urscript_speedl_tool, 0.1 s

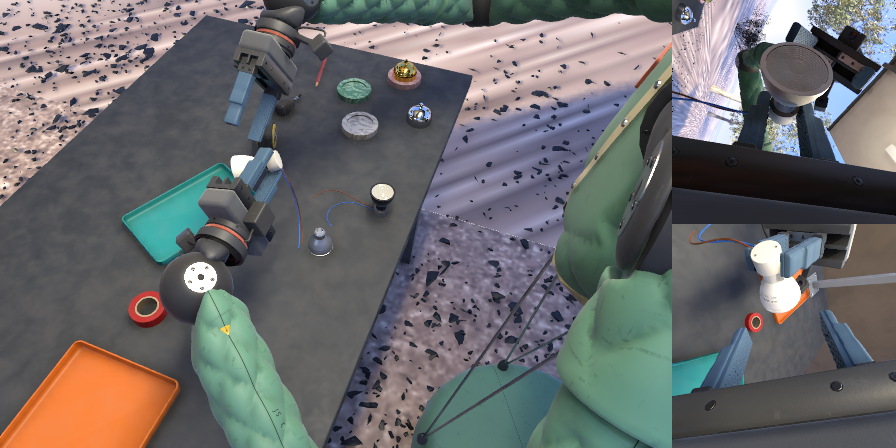R -131 507 607, -32 57 -76, -26 -82 -51, 70. L -94 530 547, 36 -10 93, -32 -95 2, 27. Camera 816, 0 77 64, 100 0 0

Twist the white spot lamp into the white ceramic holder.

speedl(in_tool([0.050, -0.071, -0.182, 0.00, 0.00, 0.00]), a=5) # right
rq_move(94) # right
speedl(in_tool([0.121, -0.023, 0.044, 0.43, 0.35, -0.34]), a=5) # left
rq_move(255) # left
